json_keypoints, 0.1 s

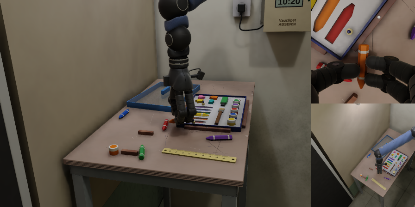R 691 -328 42, 0 0 -100, -55 83 0, 7, tips 0 -16 159, 15 13 160, -15 13 160. Base. Camera 464 623 437, 29 -90 -32, -96 -29 -5
{"arm": {"points": [691.1, -327.3, 161.6, 698.7, -338.7, 41.6, 684.0, -316.4, 41.5], "thumb": [0.0, -16.1, 158.6], "index": [15.2, 13.0, 160.0], "middle": [-15.2, 13.3, 159.7]}, "base": [0.0, 0.0, 0.000]}

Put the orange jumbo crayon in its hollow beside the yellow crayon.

{"arm": {"points": [676.5, -372.6, 164.3, 679.2, -382.3, 44.3, 672.9, -363.4, 44.3], "thumb": [0.0, -11.3, 155.6], "index": [15.2, 9.4, 158.2], "middle": [-15.2, 10.9, 158.4]}}
